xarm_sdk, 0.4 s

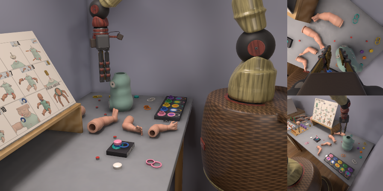R 594 -209 181, -2 1 -100, 29 -96 -1, 30. Base. Camera 460 936 437, -3 -96 -29, -100 4 -1
arm.set_servo_cartesian([594.4, -208.9, 181.2, -179.5, 0.8, 16.8])
arm.set_gripper_position(191)
base.move(0.0, 0.0, 0.0)

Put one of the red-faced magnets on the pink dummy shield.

arm.set_servo_cartesian([598.5, -206.9, 97.7, -179.4, 0.3, 16.9])
base.move(-0.1, -0.2, 0.0)
